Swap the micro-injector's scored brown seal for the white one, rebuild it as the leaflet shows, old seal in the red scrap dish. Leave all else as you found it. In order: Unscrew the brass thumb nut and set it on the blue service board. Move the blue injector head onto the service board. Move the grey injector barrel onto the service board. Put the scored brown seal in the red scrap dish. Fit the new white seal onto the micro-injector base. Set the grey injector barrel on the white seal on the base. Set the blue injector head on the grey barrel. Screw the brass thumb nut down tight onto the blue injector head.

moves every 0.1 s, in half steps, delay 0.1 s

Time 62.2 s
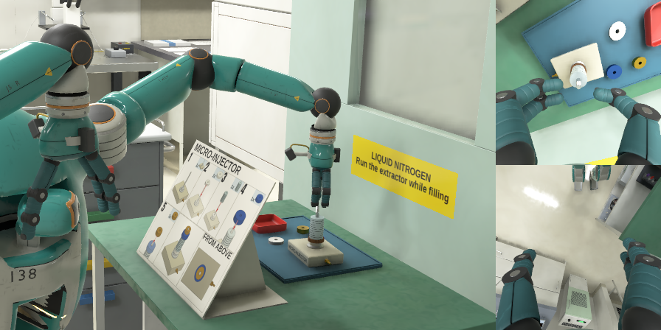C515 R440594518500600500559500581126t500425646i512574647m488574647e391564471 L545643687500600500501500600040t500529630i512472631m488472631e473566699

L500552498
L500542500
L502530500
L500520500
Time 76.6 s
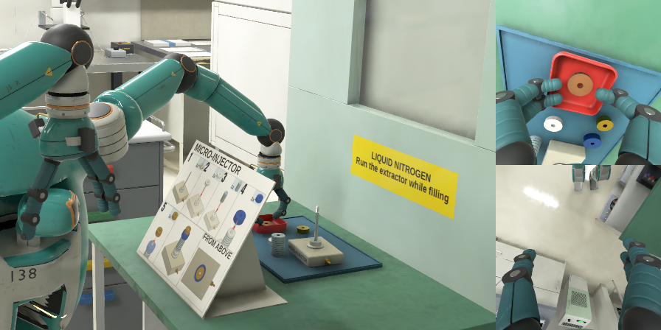C515 R440594518500600500559501581126t500425646i512574647m488574647e391564471 L516668736500600500578500563044t500531629i512470631m488470631e460569708

L503472478
L511478459m500499500
L518486436
L521494418
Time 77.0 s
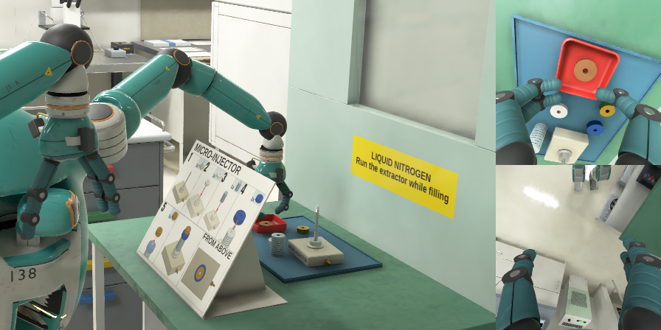C515 R440594518500600500559501581126t500425646i512574647m488574647e391564471 L519662725500600500578500563046t500532630i512470631m488469631e457566708

L522502414
L520506422
L515510444500500500500
L510512465
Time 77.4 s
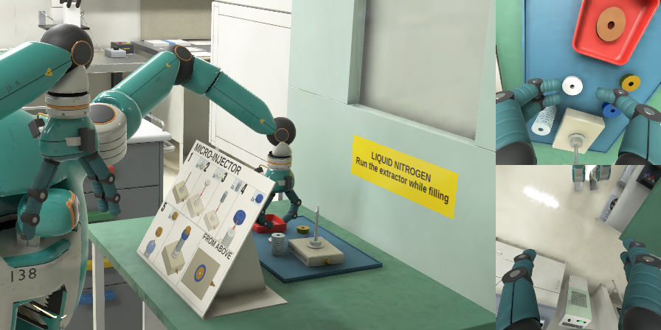C515 R440594518500600500559501581126t500425646i512574647m488574647e391564471 L523664711500600500578500563046t500532630i512470631m488469631e460565706

L504508485
L503504494
hold
hold
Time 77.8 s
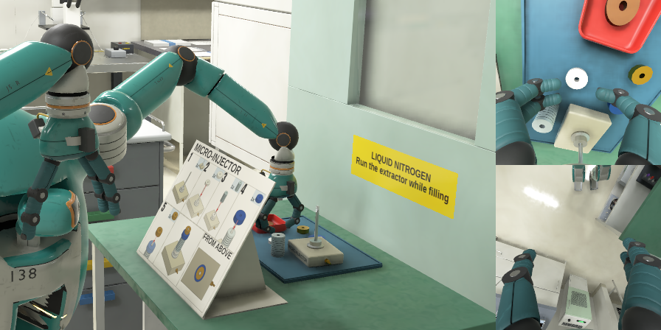C515 R440594518500600500559501581126t500425646i512574647m488574647e391564471 L523665709500600500578500563046t500532630i512470631m488469631e461565706

L496512501
L491524503
L494534501
L498536500
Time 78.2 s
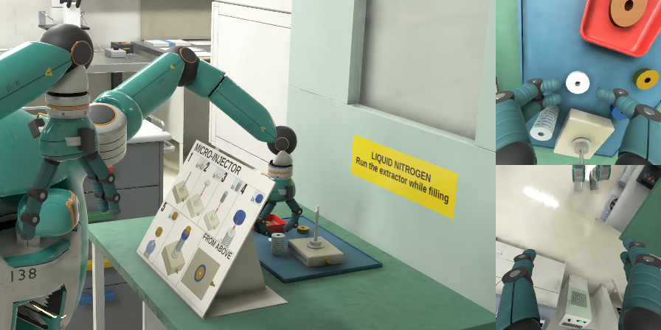C515 R440594518500600500559500581126t500425646i512574647m488574647e391564471 L522669710500600500578500563046t500532630i512470631m488469631e463566705

L500528500
L500518502
hold
L500504500
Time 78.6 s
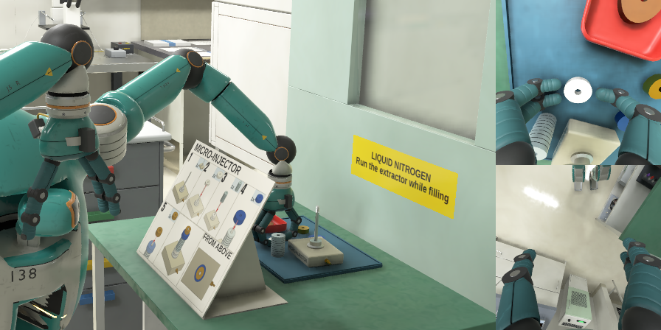C515 R440594518500600500559500581126t500425646i512574647m488574647e391564471 L522673710500600500578500563046t500532630i512470631m488469631e465566704

Lt500497500i500504500m500504500
Lt500496500i500505500m500505500
hold
Lt500494500i500505500m500505500
Li500505500m500505500
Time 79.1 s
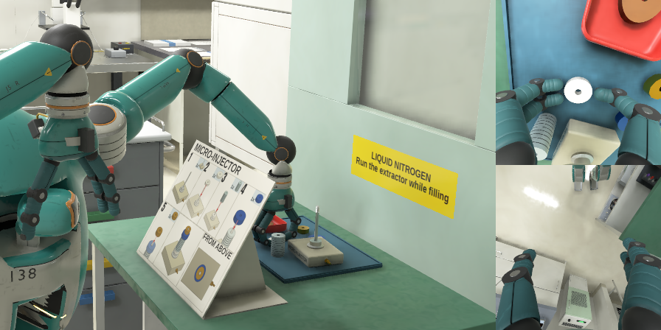C515 R440594518500600500559500581126t500425646i512574647m488574647e391564471 L522673710500600500578500563039t500530630i512473630m488473630e466567704

Li500505500m500505500
L498502500t500497500i500505500m500505500
L498502500t500497500i500505500m500505500
Lt500502500i500499500m500502500
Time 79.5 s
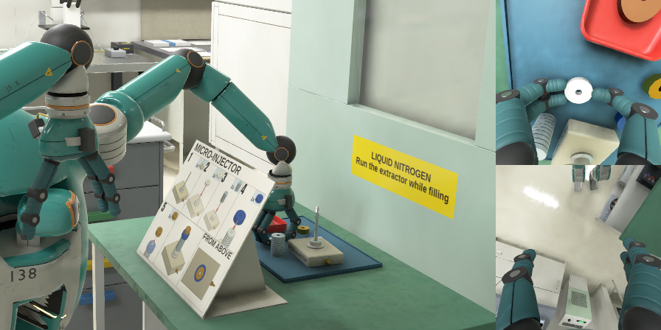C515 R440594518500600500559500581126t500425646i512574647m488574647e391564471 L522673710500600500578500563031t500526630i512478631m488479631e465566704

Lt500499499i500501500
Lt500497498i500502499m500502499
Lt500495498i500504499m500502499
hold
Lt500494499i500505499m500504499
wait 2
L500494502e489502506
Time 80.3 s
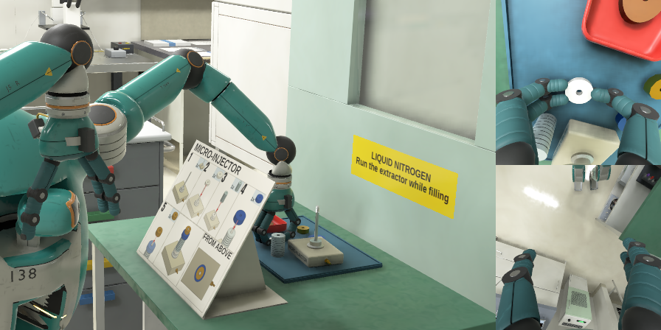C515 R440594518500600500559500581126t500425646i512574647m488574647e391564471 L522673710500600500578500563029t500525629i512478630m488479630e465567704

L500482500
L503460496
L505440495
L512420486
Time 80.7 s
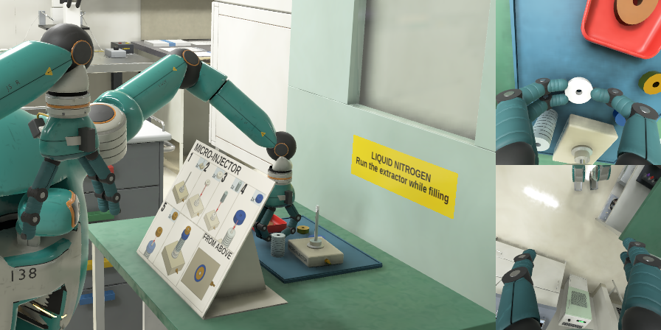C515 R440594518500600500559501581126t500425646i512574647m488574647e391564471 L522668709500600500578500563029t500525630i512478631m488479630e461565706

L524408474
L537406461
L546414451e515502494
L556430440e534510487
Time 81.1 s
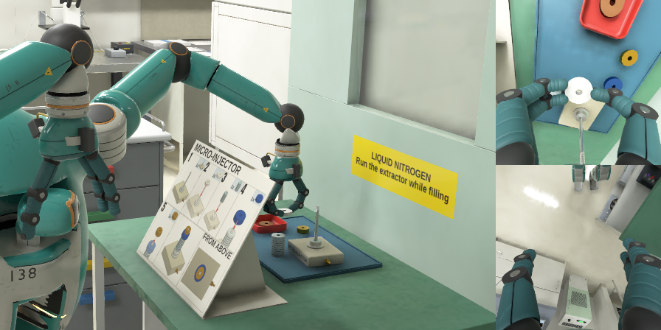C515 R440594518500600500559501581126t500425646i512574647m488574647e391564471 L528648703500600500578500563029t500525630i512478631m488479630e459563706

L566444431
L568466430
L564482431
L549498445
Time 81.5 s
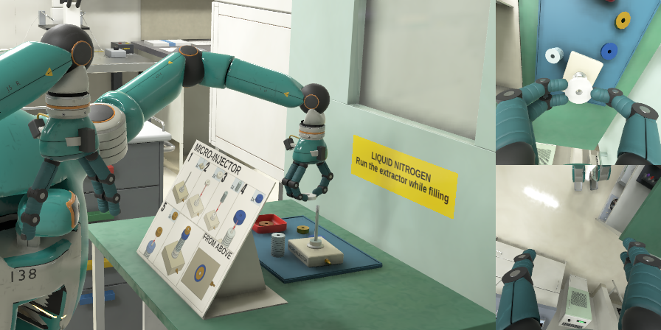C515 R440594518500600500559501581126t500425646i512574647m488574647e391564471 L544638687500600500578500562029t500525630i512478631m488479630e472566700

L534508463
L517508484
hold
hold
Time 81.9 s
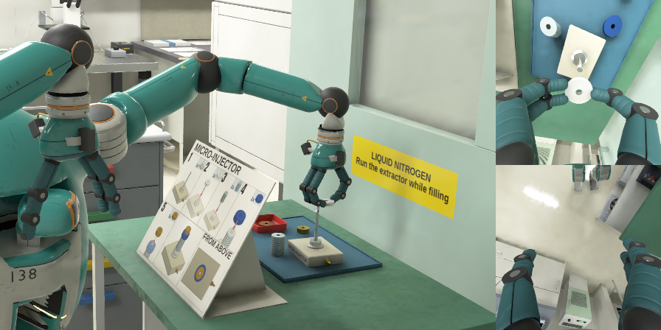C515 R440594518500600500559501581126t500425646i512574647m488574647e391564471 L549639682500600500578500563029t500525630i512478631m488479630e477567697

L500500500
L498500502
L490502511502498500500
L482502521504498503500
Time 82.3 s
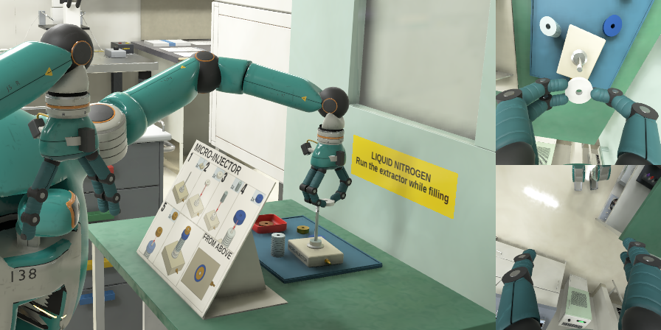C515 R441594518500600500559501581126t500425646i512574647m488574647e391564471 L548639683500600500578500563029t500525630i512478631m488479630e476567697

L480506525504500503500
L483510520504500503500
L490512511
L497512504
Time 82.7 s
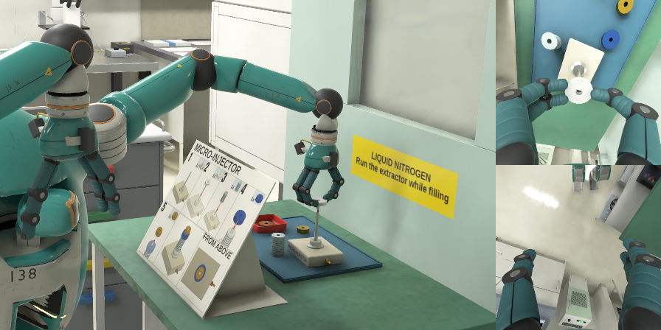C515 R440594518500600500559500581126t500425646i512574647m488574647e391564471 L544641687498600503577500563029t500525630i512478631m488479630e474566699

L500512502i500506497m500505498
L500516500
L502530500
L502544498
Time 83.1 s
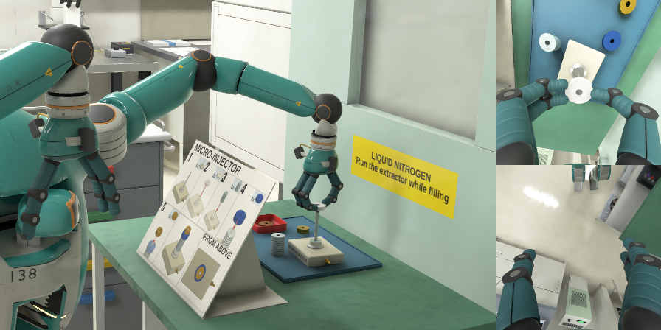C515 R440594518500600500559500581126t500425646i512574647m488574647e391564471 L544646687498600503577500563029t500525630i512479631m488479630e475567698

L500554500t500496499i500505498m500504499
L500560500t500497499i500504498m500503499
L500558500
L502552498
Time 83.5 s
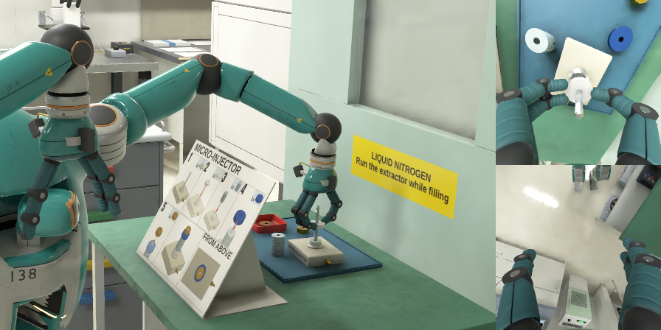C515 R440594518500600500559500581126t500425646i512574647m488574647e391564471 L544657687498600503577500563030t500526630i512479631m488479630e478569697

L502538500
L500524500
L500510500
hold
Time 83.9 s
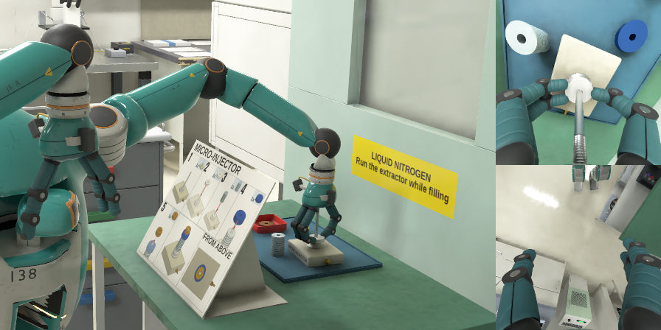C515 R440594518500600500559500581126t500425646i512574647m488574647e391564471 L544663687498600503577500563030t500526630i512479631m488479630e480570696

hold
Lt500498499i500502499m500502499
L502500500500502500500t500500501i500501500m500501500
Lt500502500i500498500m500498500
Lt500503500i500497500m500497500
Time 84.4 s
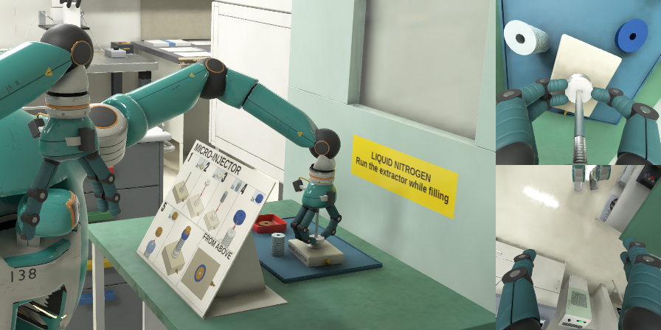C515 R440594518500600500559500581126t500425646i512574647m488574647e391564471 L544663687498600503578500563032t500527630i512477631m488478631e480570696

L500502500t500504500i500496500m500496500
Lt500507500i500492500m500491500
Lt500504500
hold
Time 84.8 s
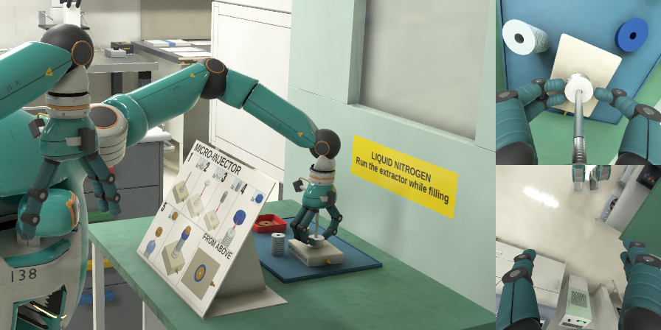C515 R440594518500600500559501581126t500425646i512574647m488574647e391564471 L544663687498600503578500563045t500533630i512470631m488470631e480570695

L500490500m500498500
L500472500
L500450500498500498500
L498430500
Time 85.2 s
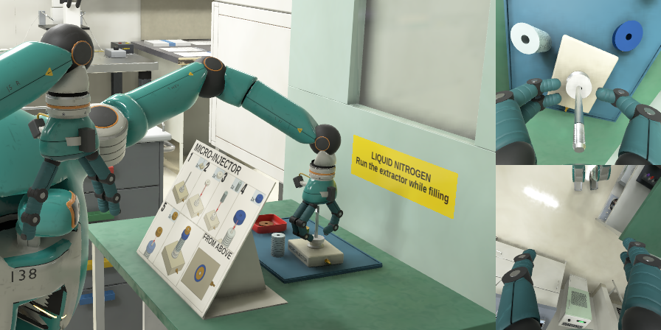C515 R440594518500600500559501581126t500425646i512574647m488574647e391564471 L544656687499600502578499563046t500533630i512469631m488469631e478569697

L498420502496500499500
L500420502496500499500
L498436500498496500500i500501499
L492458501500490500500t500498500i500503499m500502499e482498511
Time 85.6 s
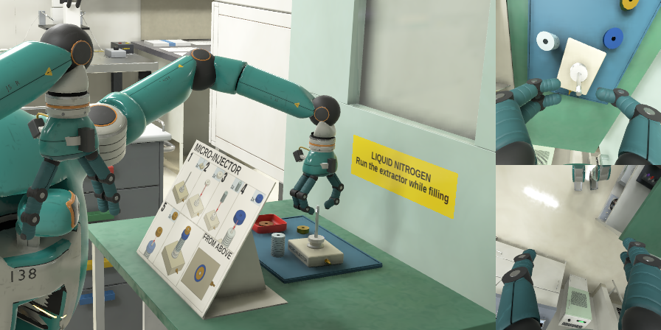C515 R440594518500600500559501581126t500425646i512574647m488574647e391564471 L544641687500600500577500564046t500533630i512469631m488469631e473565699

L484480501500482500500i500503500m500503500
L471496502500472500500t500499500i500501500m500501500
L463512502500466500500t500496498i500504499m500504499
L463518502500466500500t500498499i500501500m500501500
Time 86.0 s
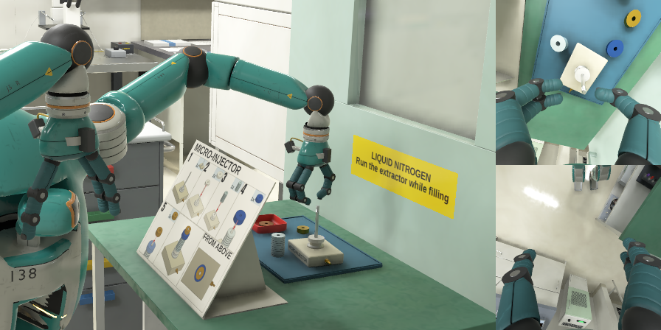C515 R440594518500600500559500581126t500425646i512574647m488574647e391564471 L538640688500600500561500579040t500530629i512472630m488472630e467565702

L465522503500466500500
L465524503500464500500
L467526503500464500500
L469528503500466500500
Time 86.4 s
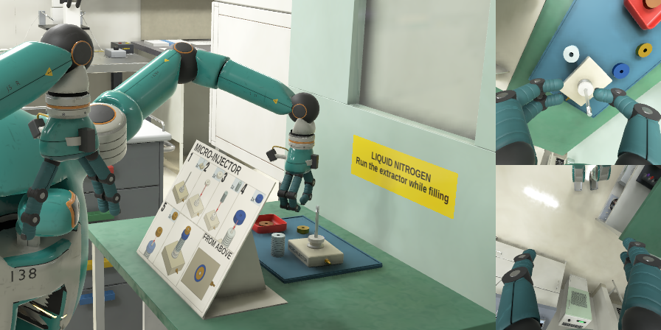C515 R440594518500600500559500581126t500425646i512574647m488574647e391564471 L530646688500600500539500592039t500529629i512473630m488472630e462563704

L471532503500466500500e483500507
L473532502500466500500
L476532500500466500500
L478532500500468500500
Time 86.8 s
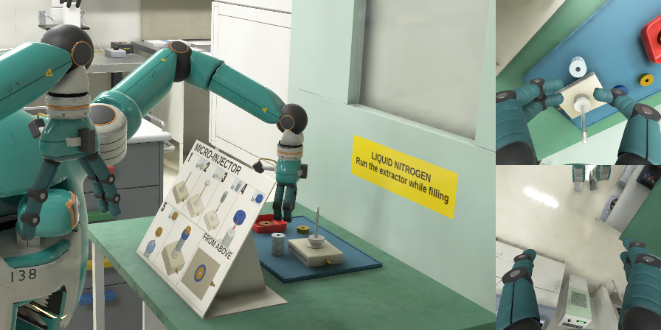C515 R440594518500600500559501581126t500425646i512574647m488574647e391564471 L525652688500600500517500599039t500529629i512473630m488472630e459562705

L484528501498474500500
L489520502500482500500
L496512501500490500500
L498506500500496500500
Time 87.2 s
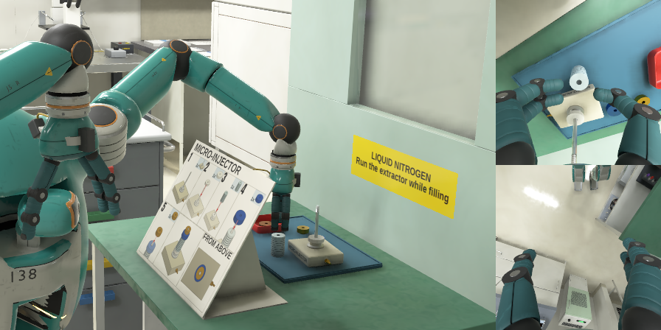C515 R440594518500600500559501581126t500425646i512574647m488574647e391564471 L522656689500600500502500600039t500529629i512473630m488472630e459562705

hold
hold
hold
L500512500
L500526500
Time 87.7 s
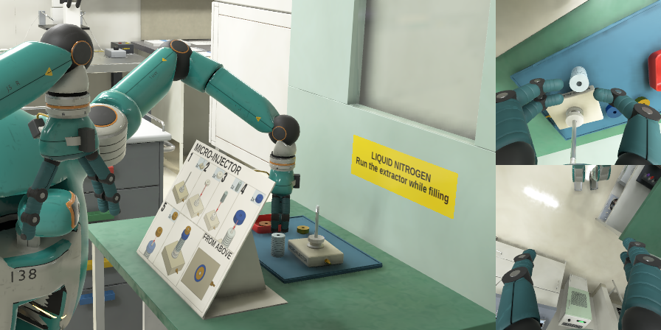C515 R440594518500600500559501581126t500425646i512574647m488574647e391564471 L522657689500600500502500600039t500529629i512473630m488472630e459562705

L500536500
L500536500
L500528500
L500520500
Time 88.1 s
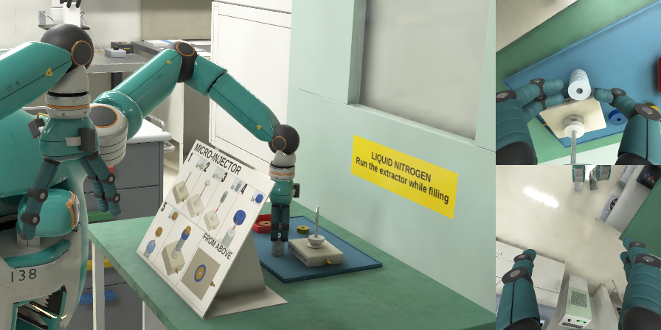C515 R440594518500600500559501581126t500425646i512574647m488574647e391564471 L522664689500600500502500600039t500529629i512473630m488472630e463563704

hold
hold
L500500500
Lt500496500i500505500m500505500
hold
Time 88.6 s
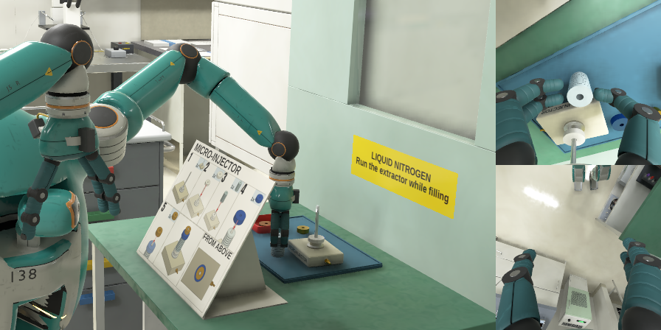C515 R440594518500600500559501581126t500425646i512574647m488574647e391564471 L522666688500600500502500600039t500529629i512473630m488473630e464563704

hold
Lt500497500i500505500m500505500
Li500505500m500505500
Lt500498500m500505500
